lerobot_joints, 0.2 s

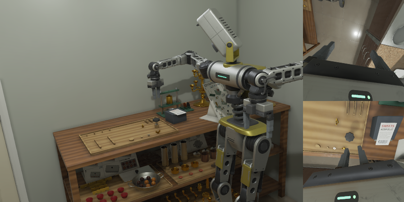R joints 66 108 -69 111 -84 86 76, 274 -511 229, 0 0 -100, -95 -31 0, 26. L joints 33 114 -30 118 110 -85 15, 286 443 299, 0 0 -100, 0 100 0, 110. Torso joints 487. Base. Camera 1091 1278 774, -38 -88 -28, -90 42 -9
{"right_j1.pos": 66.2, "right_j2.pos": 107.6, "right_j3.pos": -69.0, "right_j4.pos": 110.7, "right_j5.pos": -84.2, "right_j6.pos": 86.1, "right_j7.pos": 76.3, "right_grip.pos": 24, "left_j1.pos": 33.2, "left_j2.pos": 113.9, "left_j3.pos": -29.9, "left_j4.pos": 118.4, "left_j5.pos": 110.1, "left_j6.pos": -85.5, "left_j7.pos": 14.9, "left_grip.pos": 100, "t1.pos": 486.6, "forward.pos": 0.0, "left.pos": 0.0, "turn_left.pos": 0.0}

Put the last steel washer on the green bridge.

{"right_j1.pos": 63.8, "right_j2.pos": 99.5, "right_j3.pos": -69.2, "right_j4.pos": 110.4, "right_j5.pos": -87.8, "right_j6.pos": 83.6, "right_j7.pos": 81.8, "right_grip.pos": 24, "left_j1.pos": 33.3, "left_j2.pos": 114.0, "left_j3.pos": -29.9, "left_j4.pos": 118.4, "left_j5.pos": 110.1, "left_j6.pos": -85.5, "left_j7.pos": 14.9, "left_grip.pos": 100, "t1.pos": 486.6, "forward.pos": 0.2, "left.pos": 0.0, "turn_left.pos": 0.0}
